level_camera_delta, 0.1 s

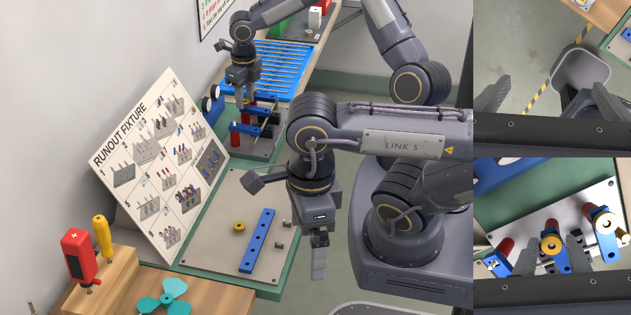R -13 873 1447, 0 100 0, 60 0 80, 37. L 83 665 667, 0 100 0, -15 0 99, 110. Base. Camera 1775, -2 59 80, 100 4 0

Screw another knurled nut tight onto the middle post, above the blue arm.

R500501500500442500500 L500500500 B500500500
